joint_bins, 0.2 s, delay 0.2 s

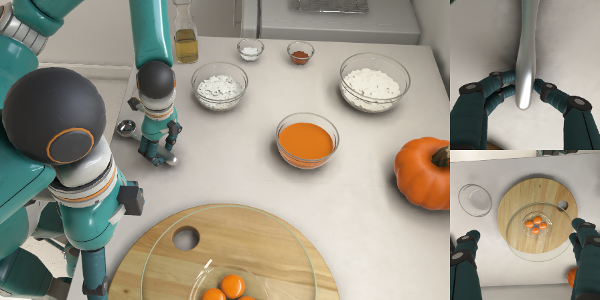R joints 169 80 -112 81 -52 115 124, 427 -315 355, 0 0 -100, 0 100 0, 126, tips 0 -75 146, 12 74 147, -12 74 147. L joints 147 52 -118 119 -61 59 132, 386 87 26, -6 5 -100, 57 82 1, 21, tips 0 19 144, 12 -19 146, -12 -19 146. Torso joints 416. Camera 565 -532 834, -3 62 -79, 100 6 0

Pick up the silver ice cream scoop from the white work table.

128 128 128 127 128 128 128 255 128 128 128 128 128 128 128 128 128 135 133 138 120 138 146 102 12 128 128 128 128 128 128 128 128 128 128
